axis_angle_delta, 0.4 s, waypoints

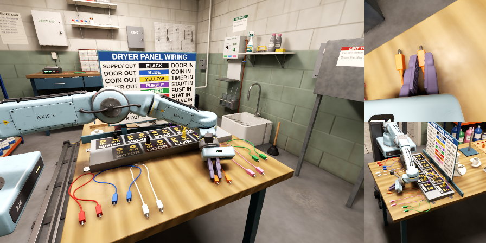R 720 -218 16, -28 -76 -59, -94 34 1, 11. Base. Camera 445 -574 358, 40 85 -35, 91 -42 1

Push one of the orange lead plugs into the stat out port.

position: 0.1 0.2 2.6; rotation: 0.94 -0.35 -0.05 9.3; gripper: 0.0
base: 0.0 0.0 0.0
